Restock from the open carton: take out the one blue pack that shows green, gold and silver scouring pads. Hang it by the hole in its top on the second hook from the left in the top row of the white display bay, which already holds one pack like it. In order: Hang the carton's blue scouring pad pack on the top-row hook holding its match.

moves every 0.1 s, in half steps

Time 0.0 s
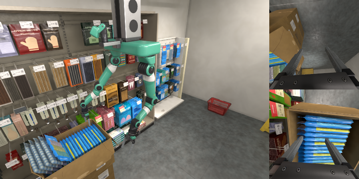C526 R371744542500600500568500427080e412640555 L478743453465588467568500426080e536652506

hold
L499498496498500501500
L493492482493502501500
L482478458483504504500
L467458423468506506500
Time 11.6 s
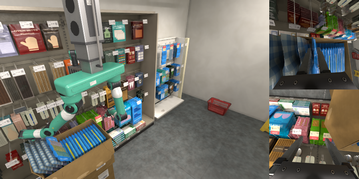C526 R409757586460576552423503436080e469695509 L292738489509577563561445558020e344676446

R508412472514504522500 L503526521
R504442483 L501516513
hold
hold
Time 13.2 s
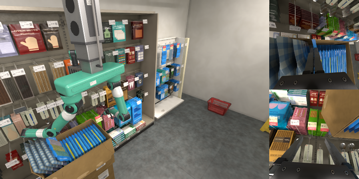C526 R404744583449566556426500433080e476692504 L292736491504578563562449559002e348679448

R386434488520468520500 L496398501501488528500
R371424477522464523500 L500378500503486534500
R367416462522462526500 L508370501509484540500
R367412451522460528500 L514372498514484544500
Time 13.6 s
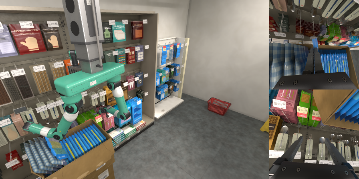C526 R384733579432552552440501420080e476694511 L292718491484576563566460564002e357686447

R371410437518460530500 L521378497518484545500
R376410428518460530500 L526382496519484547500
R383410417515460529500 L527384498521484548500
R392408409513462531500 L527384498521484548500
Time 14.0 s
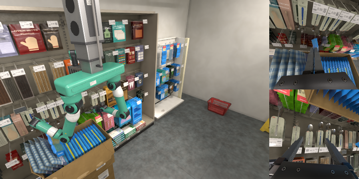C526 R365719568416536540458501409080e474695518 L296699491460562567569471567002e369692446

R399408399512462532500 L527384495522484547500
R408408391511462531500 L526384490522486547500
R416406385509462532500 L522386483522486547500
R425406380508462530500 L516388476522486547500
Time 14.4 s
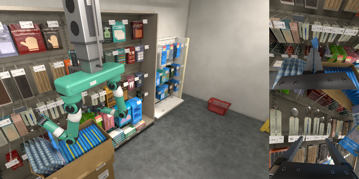C526 R351704552405519523476500403080e470697523 L300681489441542569569481570002e379696445

R435406374506462532500 L510390465524488546500
R445406370503464531500 L503392455524488546500
R456406366502464533500 L498392446527490546500
R464406364501464531500 L494394441527490546500
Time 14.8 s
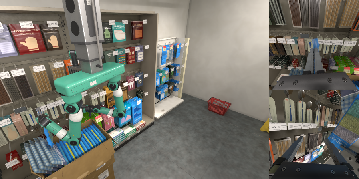C526 R342690532400502505495500400080e465698526 L301664482430516569568489572002e385697443

R474406361501464531500 L493394437527490546500
R483406358499464530500 L493396434527490546500
R494406356498464531500 L493398434527490546500
R504408359497464530500 L495402436527490543500
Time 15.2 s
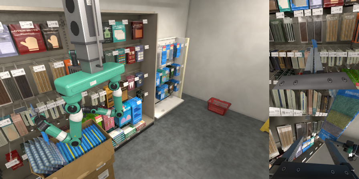C526 R340675510402486486514500401080e460698528 L300648472426489566567496574002e387697441

R514410361495464531500 L495412443524492540500
R522412367494466529500 L498424452522492534500
R527422381493470525500 L498440462515494527500
R528432399494474521500 L499456472511496519500
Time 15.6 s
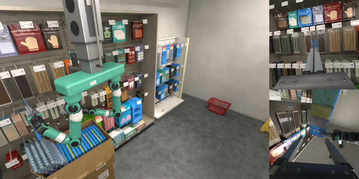C526 R343661491409471471531500405080e455698527 L300636464427469561564499577002e387697440

R527448421495480515500 L500474482
R521462442496484511500
R514478464498490507500
L500498500501500502500
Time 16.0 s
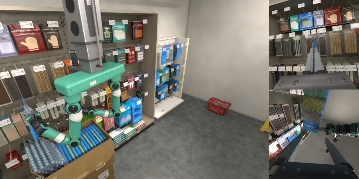C526 R346655482414465464539500408080e453698526 L300634463428465560564500577002e386697440

R503496492500498503500
hold
hold
hold
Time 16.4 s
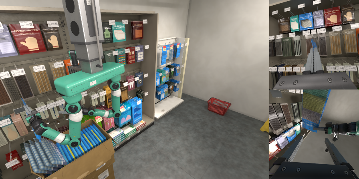C526 R347655481414464464539500408080e453698526 L300634463428464560564500577001e386697440

hold
hold
hold
hold
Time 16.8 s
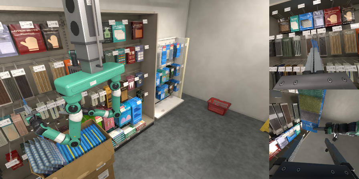C526 R347655481414464464539500408080e453698526 L300634463428464560564500577001e386697440

hold
hold
hold
hold
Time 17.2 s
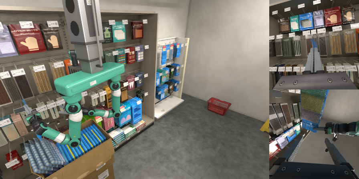C526 R347655481414464464539500408080e453698526 L300634463428464560564500577001e386697440

B498498504
B495495511
B491490521
B487486530
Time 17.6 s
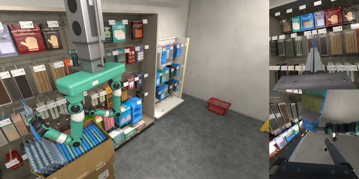C526 R350655479416464460542500409080e454698527 L304634459426464557561500579002e390697439

B483482539
B479478547
B476474555
L501502502 B473470562
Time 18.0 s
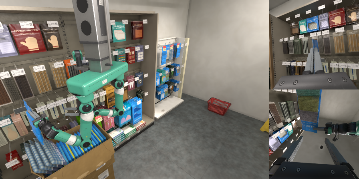C526 R364655472422464449554500416080e460698533 L321634445419464546550500587002e407697438

B471467569
B468464575
B467462580
B465460583
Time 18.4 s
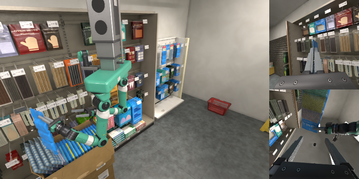C526 R387655464434464434571500429080e467698544 L350634429411465528530500595002e435697440

B464458586
B463457588
B463456589
B463456589
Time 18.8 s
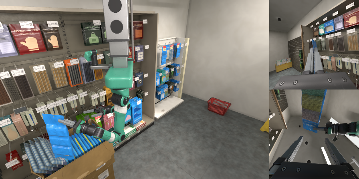C526 R415655462452464420586500449080e473698559 L388634420407465506506500600002e467697450

B464457589
B464458587
B465460583
B467462579
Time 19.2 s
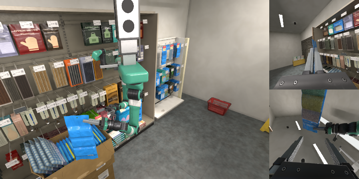C526 R442655467473464411596500470080e476698575 L426634419408465483482500598002e496697468

B469465574
B471467569
B473470562
B477474555
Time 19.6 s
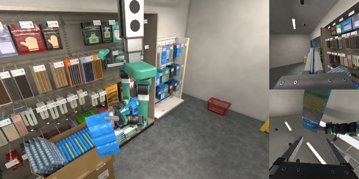C526 R462655475490464407599500489080e474698588 L455634425413465467464500593002e515697487

B480478547
B483482539
B487486530
B491491521
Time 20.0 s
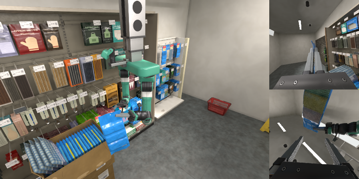C526 R472655480499464407600500499080e473698595 L470634430417465458455500589002e525697499

B495495512
B497499506
B495502508
B490504515
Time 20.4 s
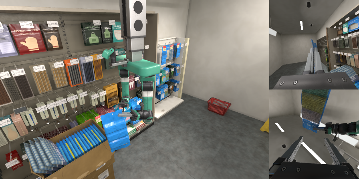C526 R475655481502464407600500502080e472698596 L474634430418464455452500588001e527697502

B484506526
B478508536
B472510545
B467512552
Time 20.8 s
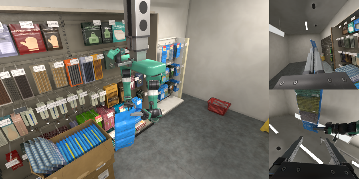C526 R492655481512464408599500512080e477698596 L497634431423464447443500582002e541697507

B463513559
B459514566
B455515573
B452516578
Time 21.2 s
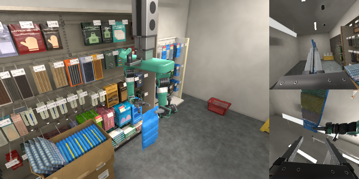C526 R524655486529464411595500531080e487698596 L538634438434464434429500570002e565697519

B449517582
B447517585
B445517588
B445518589
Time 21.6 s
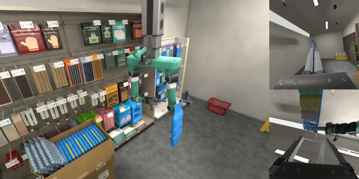C526 R561655501549464421585500552080e499698598 L587634457452464420414500552002e593697542

B444518589
B445518589
B446517587
B448517584
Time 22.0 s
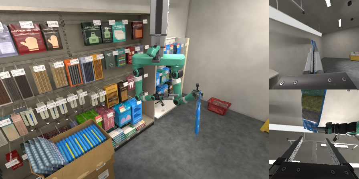C526 R595655524567464435570500572080e511698604 L630634488473465411404500529002e616697573

B450516580
B453516576
B456515571
B460514565
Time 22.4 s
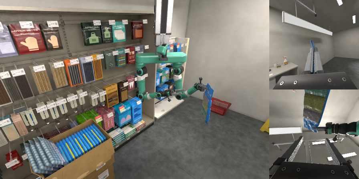C526 R619655551579464450553500585080e520698611 L661634523492465407400500509002e629697603

B464512558
B470511550
B475509541
B480508532
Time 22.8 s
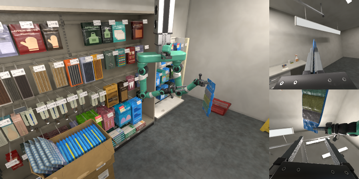C526 R631655570585464461542500591080e525698617 L676634548504465407400500495002e634697625

B485506524
B491504515
hold
B500503506
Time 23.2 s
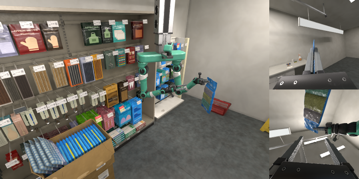C526 R633655576586464464538500592080e527698620 L679634555508465407400500491002e635697633

B501508513
B500515524
B499522533
B499527542
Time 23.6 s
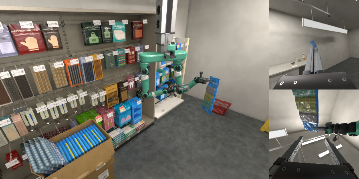C526 R643655581589464471532500595080e532698618 L690634564515464408401500484001e640697637

B499532550
B498537557
B498541564
B497545571
